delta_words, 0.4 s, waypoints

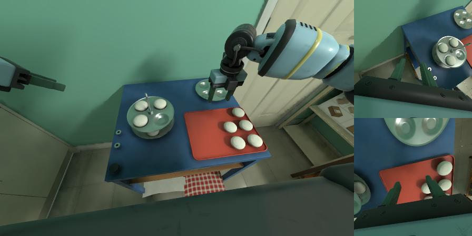R 174 338 362, 0 100 0, 99 0 14, 66. L -370 221 297, 29 80 52, 87 0 -49, 40. Base. Camera 1250, 0 79 61, 100 0 0

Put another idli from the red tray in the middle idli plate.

R right 114 down 21 away 1 cw 1 L right 0 B500500500
